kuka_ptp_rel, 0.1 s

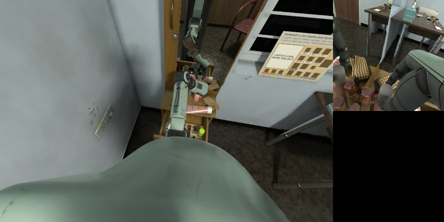R joints -6 27 79 -38 -87 96, 743 -56 262, 38 2 -92, 6 -100 0, 12, tips 19 34 148, 21 77 150, 9 54 76, -13 51 68. Torso joints 591. Base. Camera 96 17 1005, 50 13 -86, 25 -97 0

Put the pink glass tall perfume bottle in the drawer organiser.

GRIP(0.0)
SET_thumb({thumb_x -1.0, thumb_y -10.0, thumb_z 4.0})
SET_index({index_x -2.0, index_y 10.0, index_z 4.0})
